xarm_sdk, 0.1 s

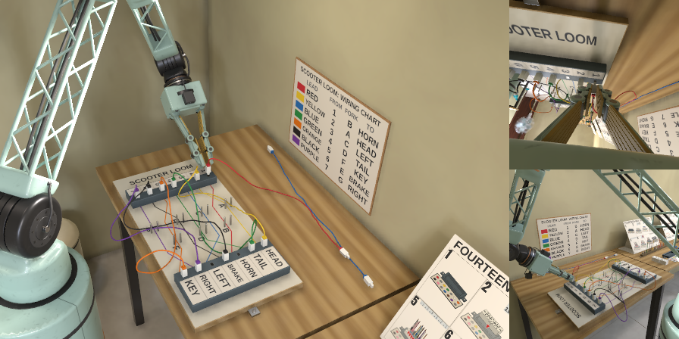R 602 -158 90, -46 -59 -66, 79 -61 0, 12. Camera -566 -784 1029, 75 30 -59, 39 -92 4
arm.set_servo_cartesian([602.2, -157.7, 89.9, -179.9, 48.6, 52.1])
arm.set_gripper_position(56)

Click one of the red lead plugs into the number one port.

arm.set_servo_cartesian([602.9, -156.5, 88.9, -180.2, 52.1, 52.4])
arm.set_gripper_position(0)
